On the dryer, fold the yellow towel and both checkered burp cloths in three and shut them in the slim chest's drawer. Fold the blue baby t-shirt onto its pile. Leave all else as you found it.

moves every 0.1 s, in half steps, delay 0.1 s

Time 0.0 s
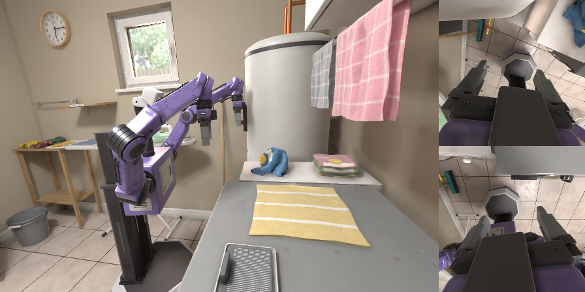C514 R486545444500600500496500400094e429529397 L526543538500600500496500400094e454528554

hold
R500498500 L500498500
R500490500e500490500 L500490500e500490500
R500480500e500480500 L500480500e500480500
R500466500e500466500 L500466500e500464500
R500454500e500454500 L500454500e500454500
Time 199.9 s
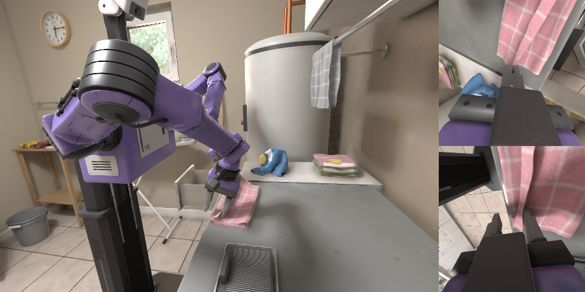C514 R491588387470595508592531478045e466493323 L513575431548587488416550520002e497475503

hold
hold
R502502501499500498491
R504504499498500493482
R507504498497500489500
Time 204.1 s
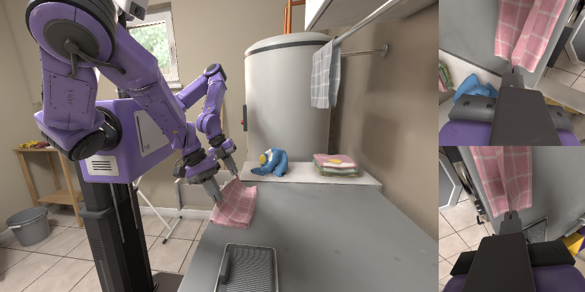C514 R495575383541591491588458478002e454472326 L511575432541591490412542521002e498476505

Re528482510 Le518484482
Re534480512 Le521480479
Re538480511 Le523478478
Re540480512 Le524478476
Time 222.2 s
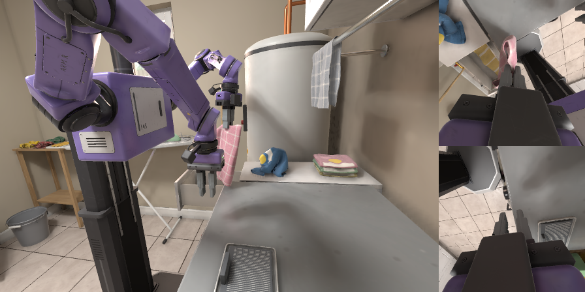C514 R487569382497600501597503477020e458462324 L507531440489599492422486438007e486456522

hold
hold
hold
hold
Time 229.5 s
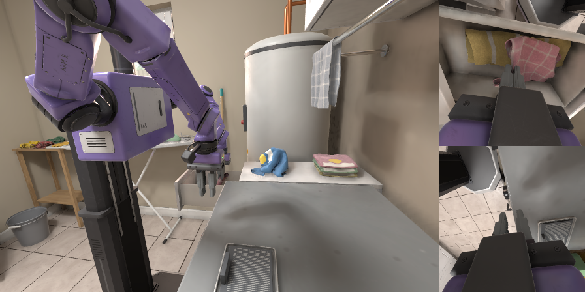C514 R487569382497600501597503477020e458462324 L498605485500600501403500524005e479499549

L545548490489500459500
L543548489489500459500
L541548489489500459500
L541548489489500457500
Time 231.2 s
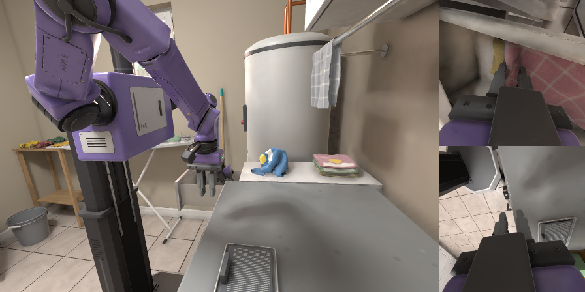C514 R487569382497600501597503477020e458462324 L511620482543590490413544521027e484509544

L507502498
L504496499499500502500
L502482499501500504500
L499464502502500509500
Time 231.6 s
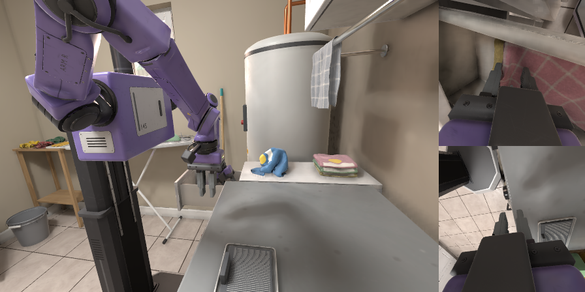C514 R487569382497600501597503477020e458462324 L512620481542590490412543521040e485509544

L496446501504500514500
L491434502507500521500
L482424503509500528500e464462529
L474418505509500534500
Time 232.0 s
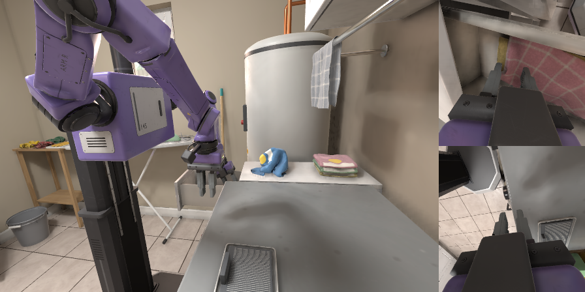C514 R487569382497600501597503477020e458462324 L512613482536593492410537522040e481503547

L465412506509500540500
L458406509509500542500
L454402509510500545500
L450400508509500542500
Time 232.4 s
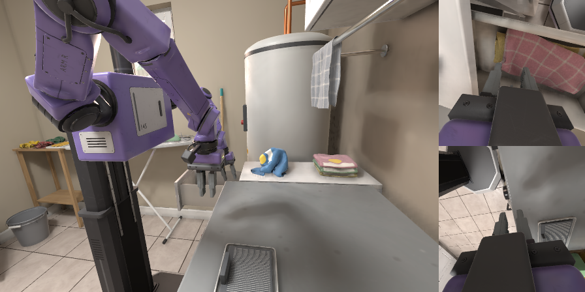C514 R487569382497600501597503477020e458462324 L507600483518598496404518523040e473500552

L445398509509502542500
L443398510509502540500
L447408512508502536500
L455426510508502529500
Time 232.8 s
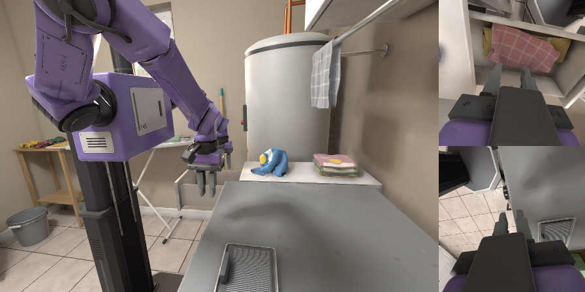C514 R487569382497600501597503477020e458462324 L499585484497600500403497523040e466500555

L469452508
hold
L493488504503500505500
hold
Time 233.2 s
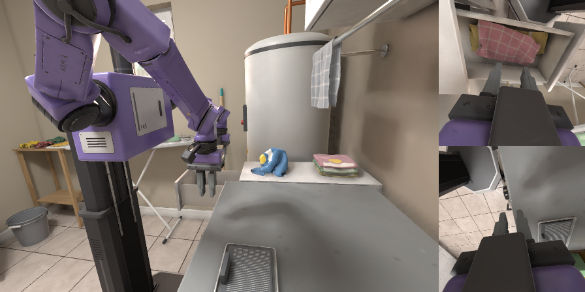C514 R487569382497600501597503477020e458462324 L494577485487599503404487524040e464501556

hold
L500500500
L499502502
L490514507501500504500
L479528517502500507495
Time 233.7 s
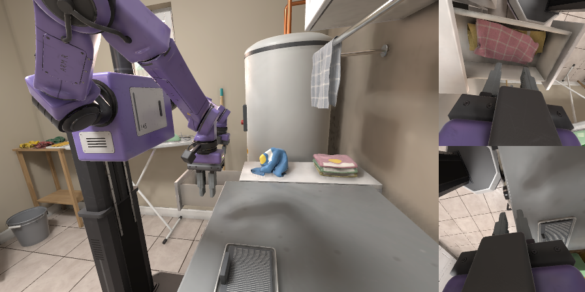C514 R487569382497600501597503477020e458462324 L494577486487599504404486524040e464501556

L463550529503500511500
L449566539504500516497
L442578543505500518500
L440582543505500520500
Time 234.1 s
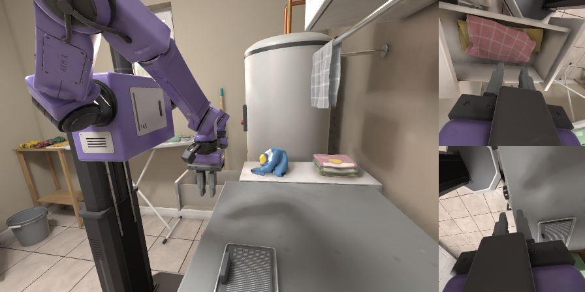C514 R487569382497600501597503477020e458462324 L489584490481598505405480523032e460504557

L442584535504500516500
L446584528
L450588521500500500500
L453590518498500491497
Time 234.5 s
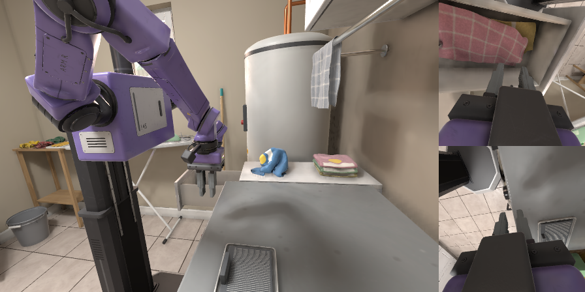C514 R487569382497600501597503477020e458462324 L480597495473596506407472523032e461505557

L456588514496500484500
L461584512495500480500
L471576508495500480500
L482566505495500482500
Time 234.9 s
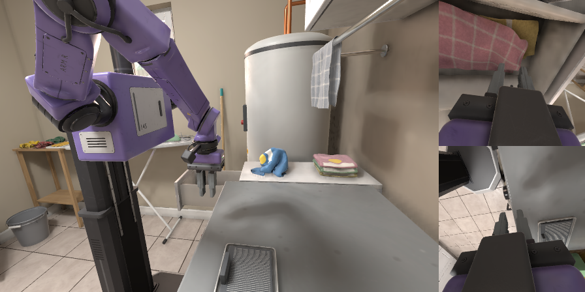C514 R487569382497600501597503477020e458462324 L474610497480598505405479523029e463504556

L490554499496500486500
L493546494496500491500
L495540488498500493500
L495536482
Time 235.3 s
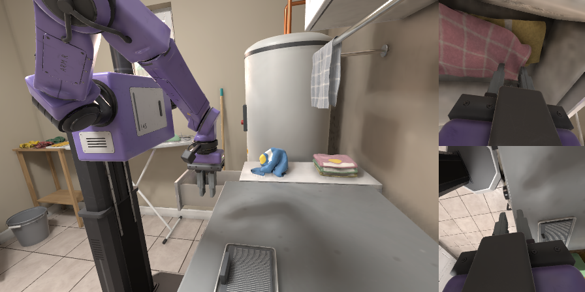C514 R487569382497600501597503477020e458462324 L472619497487599504404487523029e472504552

L494530477499500496500
L495524474
L493516473499500498500
L494510477499500498500
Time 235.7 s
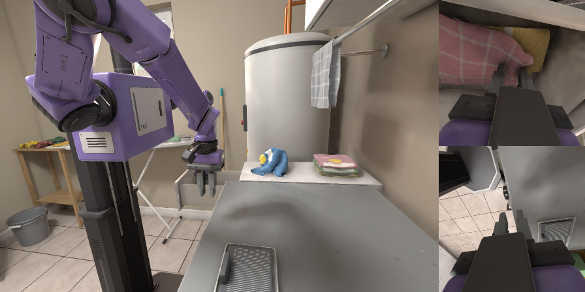C514 R487569382497600501597503477020e458462324 L471623494489599504403488523029e481505547

L496504484
hold
hold
hold
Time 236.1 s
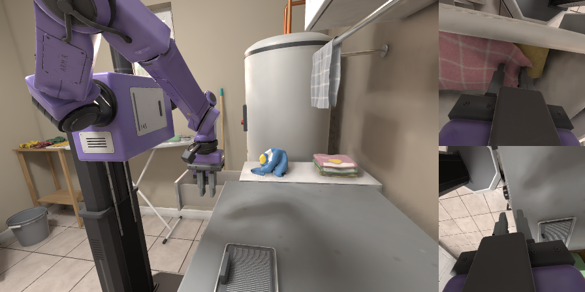C514 R487569382497600501597503477020e458462324 L471624492490599503403489523029e483506546

hold
L500492500
L500482500499500502500
L502464501501500504500
L502448501502500507500e458480530
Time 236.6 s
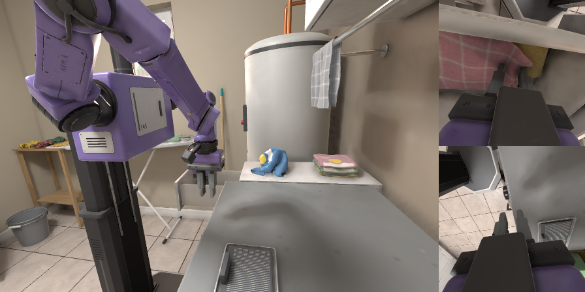C514 R487569382497600501597503477020e458462324 L471622492489599503403489523029e482505547

L504432499504500509500e448476537
L506420500504500514500
L513410500505500518500
L518400501504500522500
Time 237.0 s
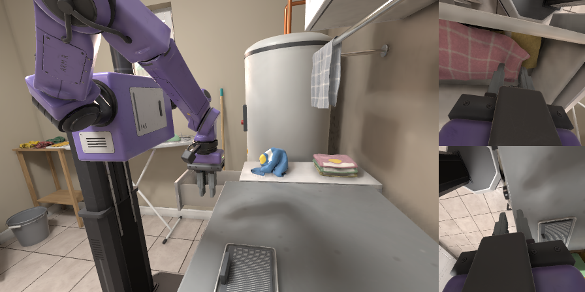C514 R487569382497600501597503477020e458462324 L473609492482598505404482523029e472502552

L527388501505500524500
L533382501505502526500
L533390501503502524500
L530408503503502520500
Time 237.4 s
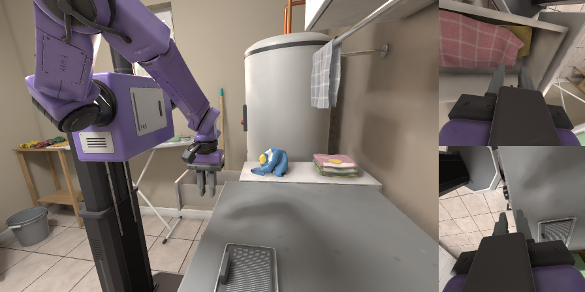C514 R487569382497600501597503477020e458462324 L477593492471595507407470522029e461505557

L520438504
L512464503
hold
L501494502501500502500
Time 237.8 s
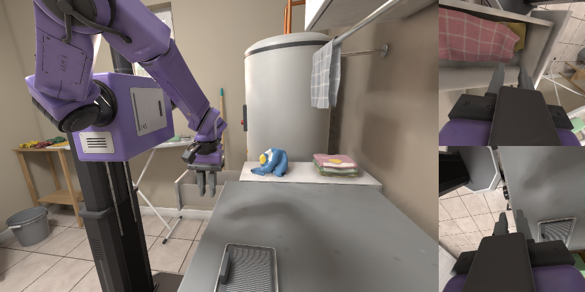C514 R487569382497600501597503477020e458462324 L479587493467594507408467522029e459506557

hold
L500500500
hold
hold
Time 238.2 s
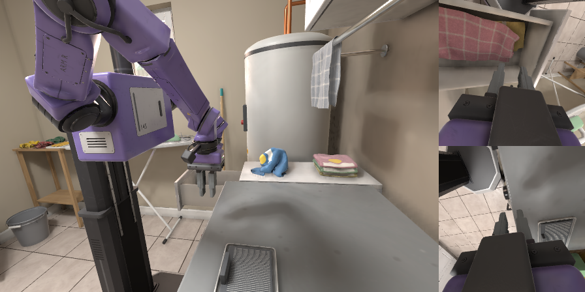C514 R487569382497600501597503477020e458462324 L479587493467594508409466522029e460505557

R506500502499500498500 L515488492499500496500
R513498504498500493505 L535476481499500489500
R527498508498500487500 L564456466495500480500
R538496511497500482503 L585442452495500474500
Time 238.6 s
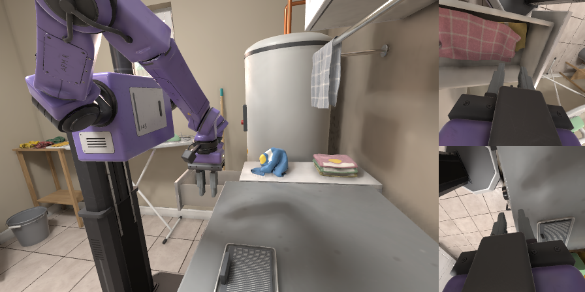C514 R489569383500600500597500477028e459461325 L485583490472596507407471522029e463502556

R546494513495500480500 L599434445492500471500
R552490515494500477500 L605432441491500468500e558436471
R558488517493500475500 L605438441489500466500e547446474
R561486518494500471500 L605444439488500461500e544454471
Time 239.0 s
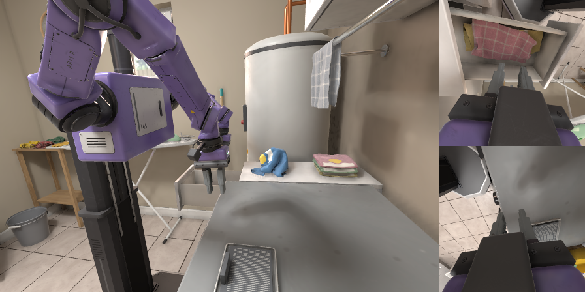C514 R496568385510599497597490477028e461459330 L498574483486599504404485523029e472493552

R569484520493500467500e515484540 L605452439488500457500
R576480518492500464500 L606456437489500453500
R582478518490500462500 L606460435487500450500
R586474519491500460500 L606462435488500449500
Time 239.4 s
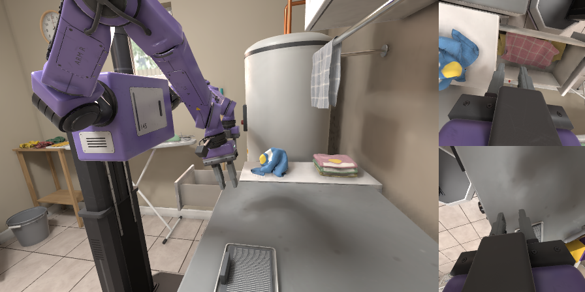C514 R507566388527596493593472477028e463456336 L514567474508600499403508523029e478486548

R588472519489498459500e517486551 L604464436485500450500
R588468519489498459500 L603464438485500450500
R588468519489500459500 L598464441485500450500
R586466519491500460500 L593464444486500448500e528492475
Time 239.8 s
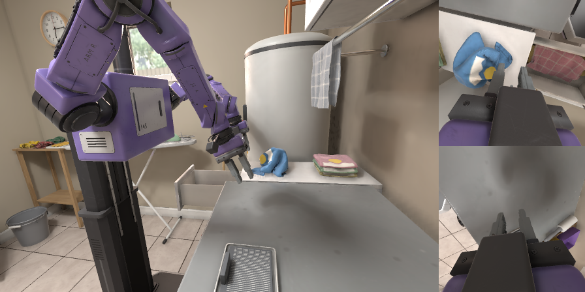C514 R520561390546588488586453480028e465454344 L529562465533594493408534522029e484482543

R582466518491500460500 L589462451486500448500e525502478
R576464518491500460500 L584460456486500448500
R572462517489500457500 L578458460486500448500
R568460518490500455500e514504544 L573456465488500449500
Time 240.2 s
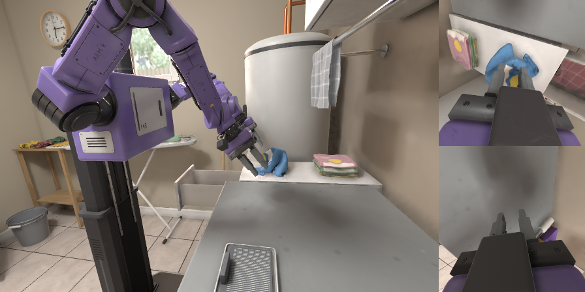C514 R532556393563576484574435482028e468454352 L542556458556582487420557519029e488481539

R563456518488498455500 L568454466488502449500
R561454518488498455500 L566452467488502449500
R559450519488498455500 L563452470487500450500
R557450519490500455500 L558450471485500450500
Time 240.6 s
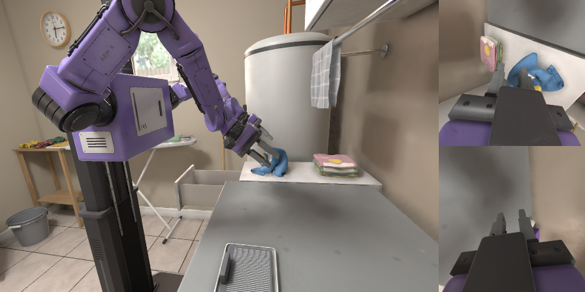C514 R541550396578559480558419487028e470454359 L552550453575564483438577516029e490482537

R553450518490500455500 L555450474485500450500
R551450517490500455500 L553450476486500448500
R547450516488500455500e516518544 L548452478488500449500
R546452515488500455500 L545454480488500449500
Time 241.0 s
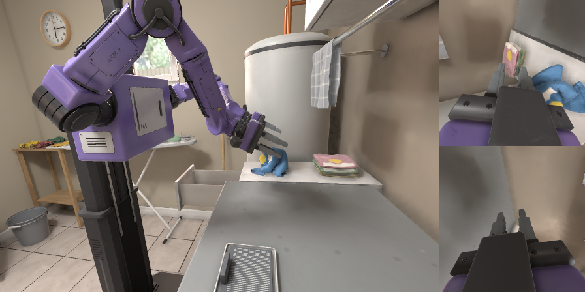C514 R549542398589539478538408491028e471456366 L561542449588542479459591510029e493485534

R540458514489500457500 L539458482489500453500
R536462513489498459500e518530530 L531466480488502457500e530468446
R532466511489498459500e525538515 L529468487488502457500e535408402
R533466509489498457500e530552503 L529466492488500455500e538380369
